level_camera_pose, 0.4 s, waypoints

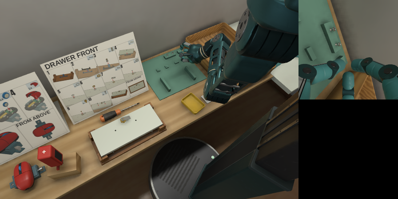R 203 742 777, -40 54 74, 45 -59 67, 11, tips 0 -14 153, 12 7 152, -12 7 152. Base. Camera 831, 2 85 53, 100 -3 0
R551686444460554574545441567011t500500500i500500500m500500500 B500500500

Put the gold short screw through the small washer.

R552694450460554574563458565012t500500499i501500500m499500500
